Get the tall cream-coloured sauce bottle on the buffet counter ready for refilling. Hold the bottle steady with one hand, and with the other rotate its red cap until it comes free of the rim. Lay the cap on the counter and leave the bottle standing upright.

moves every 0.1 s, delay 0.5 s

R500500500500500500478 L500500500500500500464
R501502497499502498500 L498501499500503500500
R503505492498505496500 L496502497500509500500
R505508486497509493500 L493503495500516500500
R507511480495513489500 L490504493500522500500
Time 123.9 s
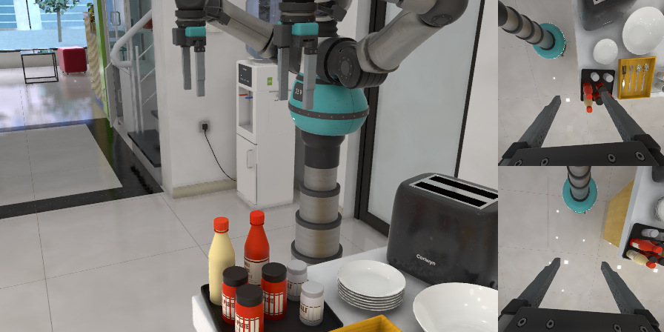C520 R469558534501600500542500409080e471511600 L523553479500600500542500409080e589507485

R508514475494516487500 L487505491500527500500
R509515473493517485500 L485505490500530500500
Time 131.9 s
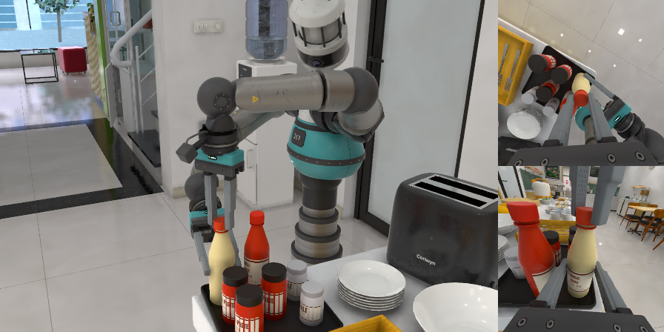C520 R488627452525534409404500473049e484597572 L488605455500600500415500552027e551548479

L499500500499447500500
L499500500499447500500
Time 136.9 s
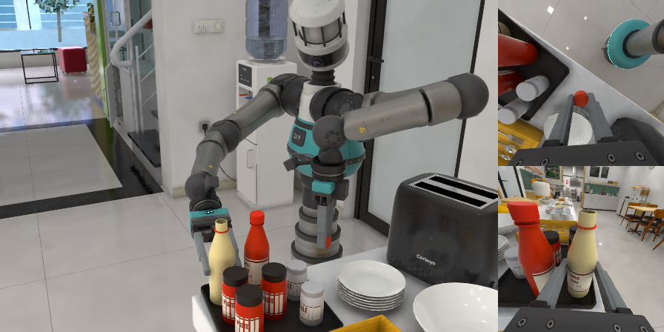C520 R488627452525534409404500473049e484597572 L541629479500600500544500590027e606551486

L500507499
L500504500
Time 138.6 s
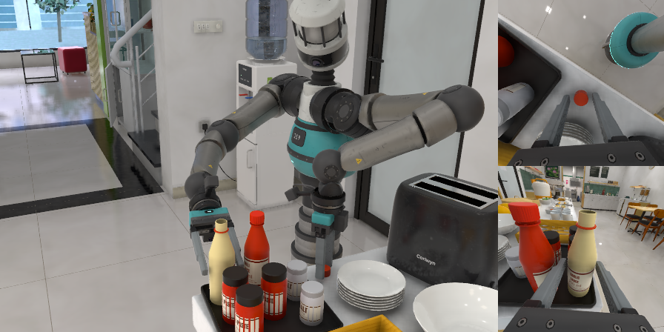C520 R488627453525534409404500473058e484597573 L542644479500600500545500589044e603556482

R494491524 L500474500
R497494514 L500485499
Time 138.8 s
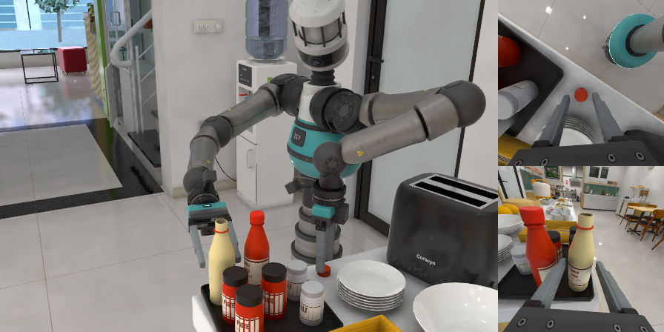C520 R487625458525534409404500473058e479595577 L542639479500600500545500589044e604554484

R499498506 L499494499
hold
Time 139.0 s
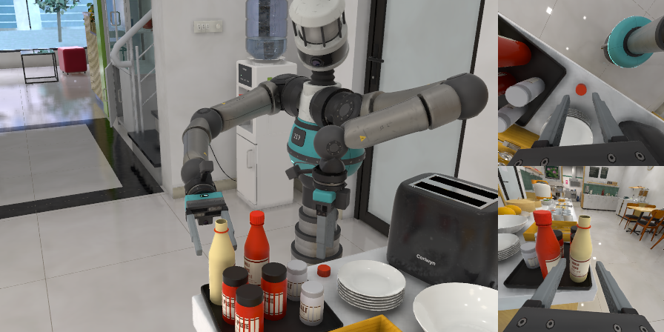C520 R484622466525534409404500474058e472591584 L542630479500600500546501589044e605551486

L500500500
hold
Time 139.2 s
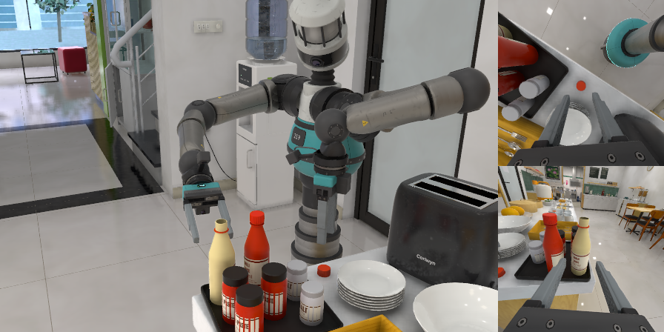C520 R482620472525534409404500473058e467587591 L542623479500600500546501589044e607549488

hold
hold
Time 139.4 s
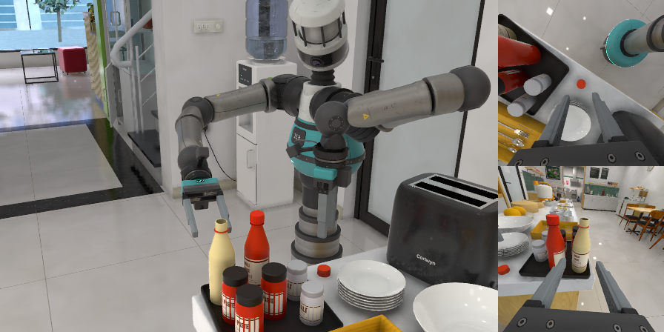C520 R482619475525534410404500473058e465585594 L542620479500600500546500589044e607548489

hold
hold
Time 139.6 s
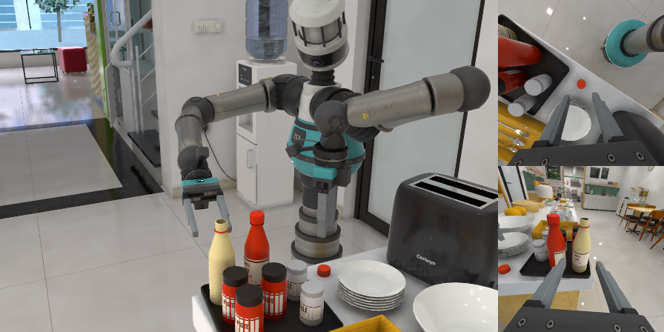C520 R482619475526534410404501473058e464585595 L542620479500600500546500589044e607548489

hold
hold
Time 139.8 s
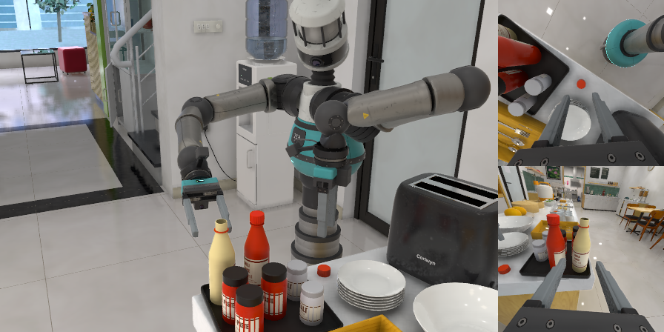C520 R482619475526534410404501473058e464586595 L542620479500600500546500589044e607548489

hold
hold
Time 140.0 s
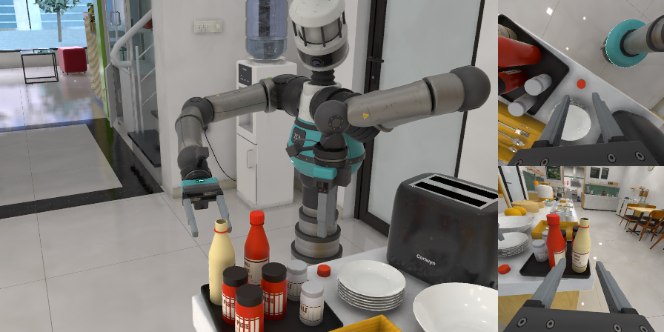C520 R482619475526534410404501473058e464586595 L542620479500600500546500589044e607548489

hold
hold
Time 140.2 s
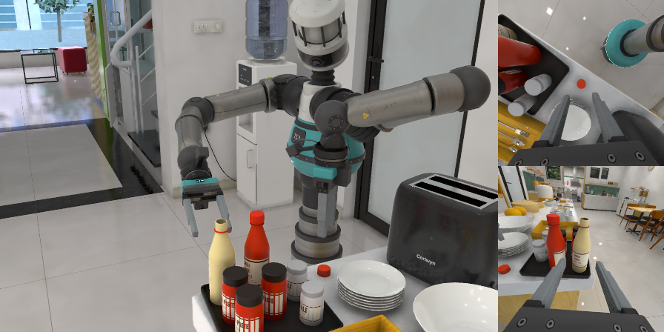C520 R482619475526534410404501473058e464586595 L542620479500600500546500589044e607548489

done
